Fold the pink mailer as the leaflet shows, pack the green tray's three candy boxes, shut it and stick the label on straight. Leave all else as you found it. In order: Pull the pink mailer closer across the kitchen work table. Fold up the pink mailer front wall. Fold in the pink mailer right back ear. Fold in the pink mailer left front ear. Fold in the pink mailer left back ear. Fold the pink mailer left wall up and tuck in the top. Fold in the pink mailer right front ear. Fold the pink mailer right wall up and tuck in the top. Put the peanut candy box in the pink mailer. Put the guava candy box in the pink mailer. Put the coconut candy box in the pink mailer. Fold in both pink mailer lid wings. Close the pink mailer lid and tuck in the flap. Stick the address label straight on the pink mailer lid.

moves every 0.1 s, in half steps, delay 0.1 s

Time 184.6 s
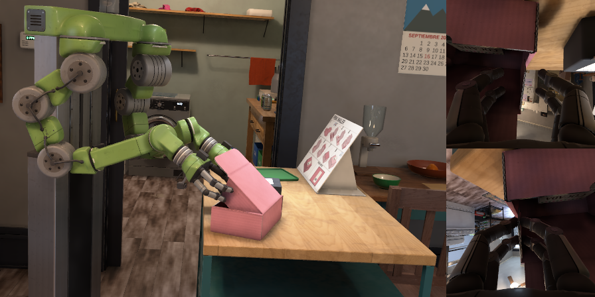C510 R505598607580552470539494592000t518491646i518505646m482507646r482493646e381585622 L523598655581551471531506595057t518536647i518464647m482464647r482536646e424592727

L455472539500494510500
L460480566500482526500
Rt500509496i500490496m500488494r500514493 L480496586503472542500
L493506596503466552500
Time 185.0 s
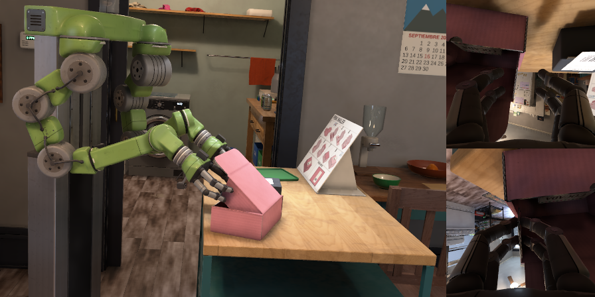C510 R505598607580552470539494592000t518491646i518505646m482507646r482493646e381585622 L516595663577558475525508597057t518536647i518464647m482464647r482536646e420589730

L494508595503464554500
L499494572494464553500e546474445
L508478542485464548500
L521454501469460541500
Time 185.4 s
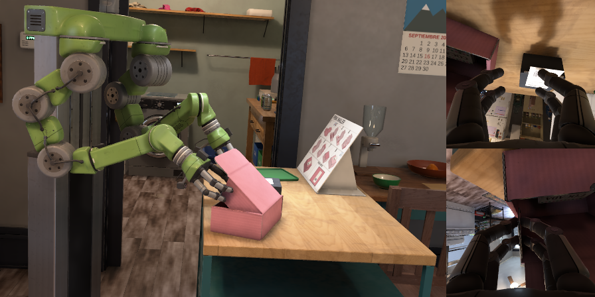C510 R505598607580552470539494592000t518491646i518505646m482507646r482493646e381585622 L514596681555583491497513599057t518536647i518464647m482464647r482536646e424584722

Re500502500 L526436466455454536500e581446460
L527426447450452533500
L529426443448454532500e577460471
L526426443446454531500e574472476
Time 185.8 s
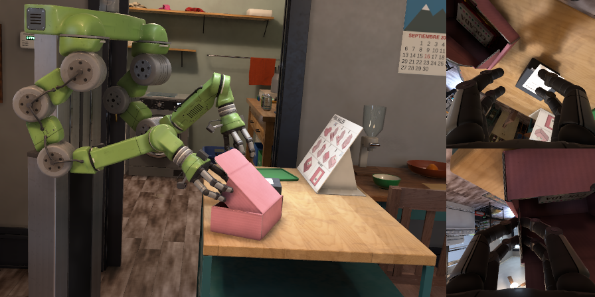C510 R505598607580552470539494592000t518491646i518505646m482507646r482493646e381585622 L518584676535591479461534585057t518536647i518464647m482464647r482536646e439573713

Re500502500 L527426442446454531500e566476483
L525428441447454530500e556482486
L521434440450454527500e548492487
Re500498500 L506452431469462520500e537502475
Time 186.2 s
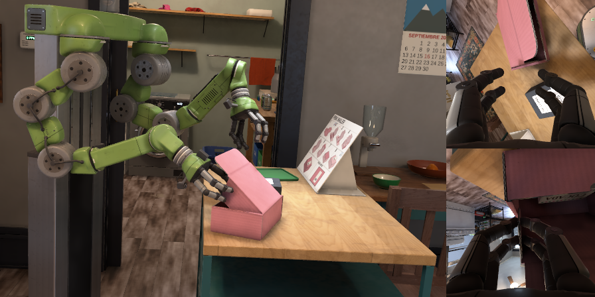C510 R505598607580552470539494592000t518491646i518505646m482507646r482493646e381585622 L524569663526586455428548550057t518536647i518464647m482464647r482536646e454567709

L488476422492472509500e521502462
L472496412513480500500e504498451
L463508406525486495500e497492438
L459512405531488493500e495488430
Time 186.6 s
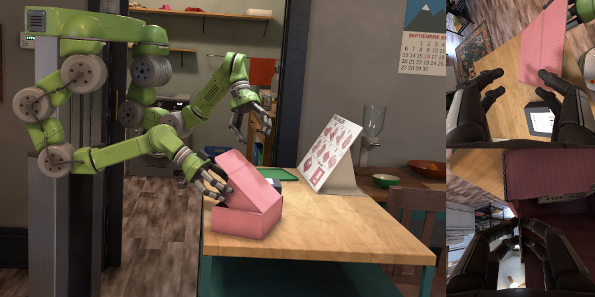C510 R505598607580552469539494592000t518491646i518505646m482507646r482493646e381585622 L523563647529584453415545528057t518536647i518464647m482464647r482536646e459566702

Re500500500 L459516405532488492500e489478426
Re500504500 L459516405531490493500e488470425
L461514411529490495500
L473508442519494495500
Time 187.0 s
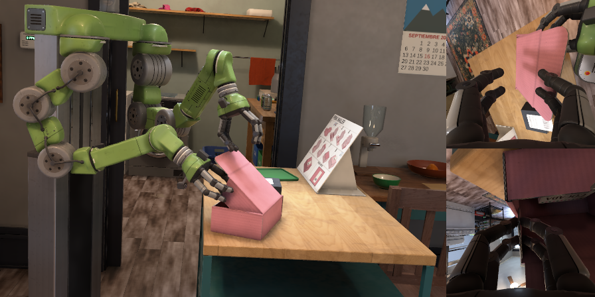C510 R505598607580552470539494592000t518491646i518505646m482507646r482493646e381585622 L515566627536590477414542531057t518536647i518464647m482464647r482536646e457561686

L488502479507498497500
L496500501500500500500
Rr500512494
hold
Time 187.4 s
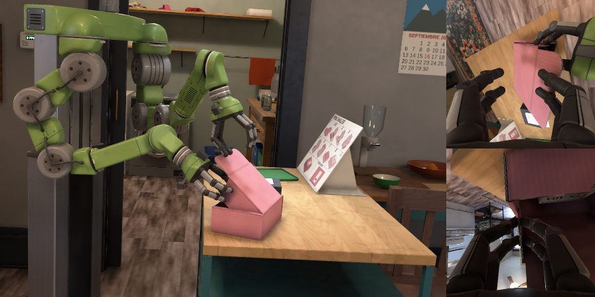C510 R505598607580552470539494592000t518491646i518505646m482508646r482494646e381585622 L512568619538591487414541532057t518536647i518464647m482464647r482536646e456558679

L500498503
hold
hold
L500498503
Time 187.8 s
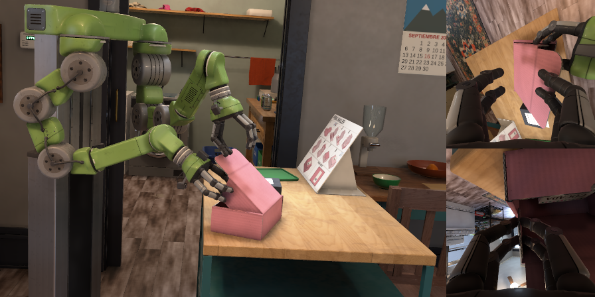C510 R505598607580552470539494592000t518491646i518505646m482508646r482493646e381585622 L512568620538591486414541532057t518536647i518464647m482464647r482536646e456558679

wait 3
Rt500505498i500494498m500493497r500507497
R498498501t500501500i500499500m500499500r500501500 L500500503
Rt500499500i500501500m500501500r500499500
Rt500499500i500502500m500501500r500499500
Rt500498499m500502499r500498499 L498498501
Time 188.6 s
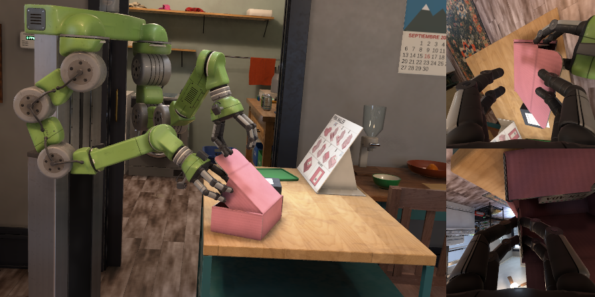C510 R505598607580552470539494592001t518490646i518506647m482509647r482492646e381585622 L512568620538591486414541532057t518536647i518464647m482464647r482536646e456558679

Rt500498500i500503500m500502500r500497500
Rt500492500i500511500m500508500r500490500
Rt500484500i500516500m500514500r500486500
Rt500485500i500517500m500515500r500485500
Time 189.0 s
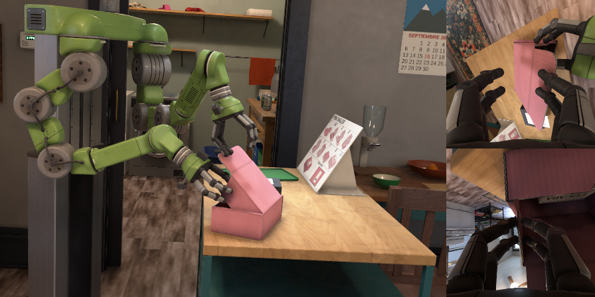C510 R505598607580552470539494592009t518485646i518510647m482512646r482488646e381585622 L512568620538591486414541532057t518536647i518464647m482464647r482536646e456558679

Rt500492500i500512500m500511500r500489500
Lr500501500
Rt500501500
hold
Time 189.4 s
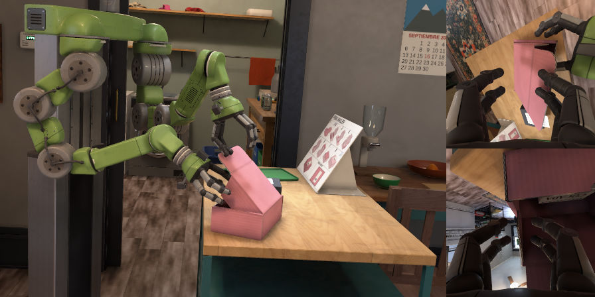C510 R505598607580552470539494592039t518471646i518527647m482527646r482473646e381585622 L512568620538591486414541532057t518536647i518464647m482464647r482536646e456558679

R497498503e503510500
R484490505500500503500e494510499
R456474510501498507500
R441472504508496519500
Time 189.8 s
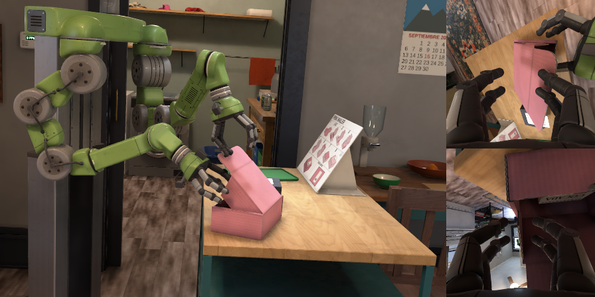C510 R503597607579553470539494592039t518472646i518528647m482527646r482472646e380587622 L512568620538591486414540532057t518536647i518464647m482464647r482536646e456559679

R447488489517492543500
R457502476525488562500
R465506472527484568500
R479504468532486564500
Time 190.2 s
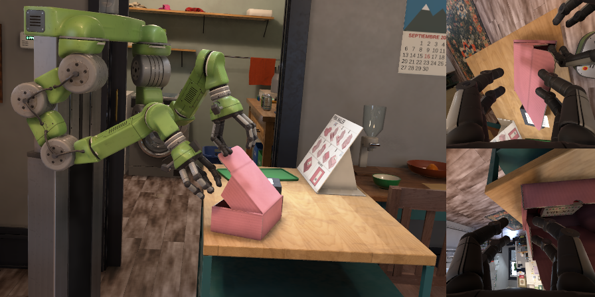C510 R492596605559579483535494594039t518472646i518528647m482527646r482472646e383580625 L512567620538591486414541532057t518536647i518464647m482464647r482536646e456558679

R505498462537490552500
R523494458542494543500
R533500461549492532500e625482435 Le500498500
R532510466558490520500e598474431
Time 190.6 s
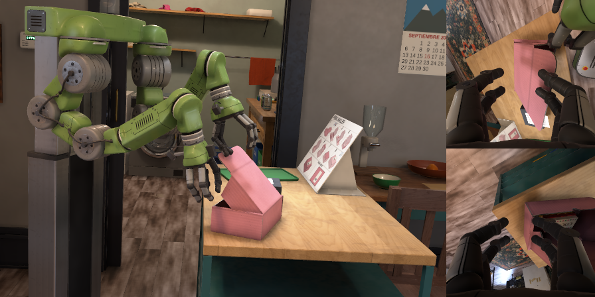C510 R493597598528595512532479592039t518472646i518528647m482527646r482472646e408570620 L512568620538591486414541532057t518536647i518464647m482464647r482536646e456559679

R519528482566488506500
R500542500571486492500
R489556512571486486500
R490554513569486483500
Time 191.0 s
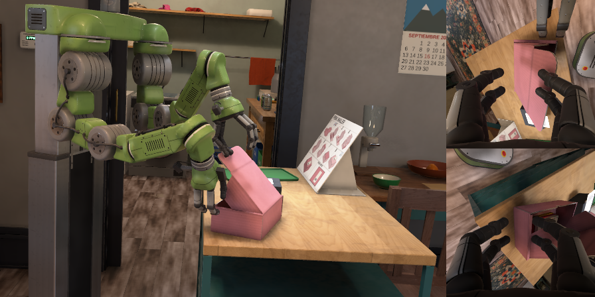C510 R496603596521579557524439575039t518472646i518528647m482527646r482472646e421567607 L512568620538591486414541532057t518536647i518464647m482464647r482536646e456558680

R498542517553490486500
R504524520532496492500
R506512526515498496500
R504508527
